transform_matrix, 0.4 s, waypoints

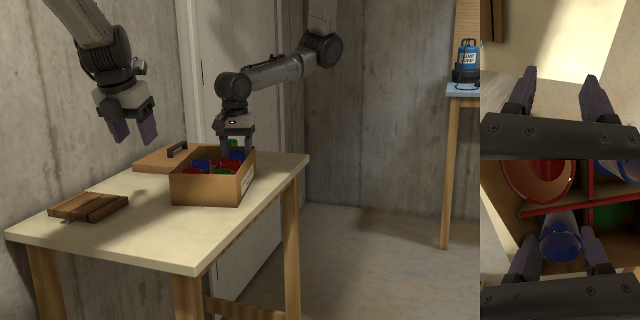R 231 -74 76, -1 1 -100, 97 23 -1, 51. L 258 297 215, 1 -31 -95, -100 -3 0, 55. Base. Camera -323 1009 426, 43 -85 -29, -90 -44 -5
right matrix: -0.235 0.972 -0.007 0.231 0.972 0.235 0.007 -0.074 0.008 -0.005 -1.000 0.076; gripper: 0.051
left matrix: 0.024 -1.000 0.009 0.258 -0.950 -0.026 -0.310 0.297 0.310 -0.001 -0.951 0.215; gripper: 0.055
base: 0.000 0.000 0.000

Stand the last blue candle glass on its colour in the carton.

right matrix: -0.235 0.972 -0.006 0.231 0.972 0.235 0.007 -0.074 0.008 -0.004 -1.000 0.074; gripper: 0.066
left matrix: 0.024 -1.000 0.009 0.258 -0.950 -0.026 -0.311 0.297 0.311 -0.001 -0.950 0.214
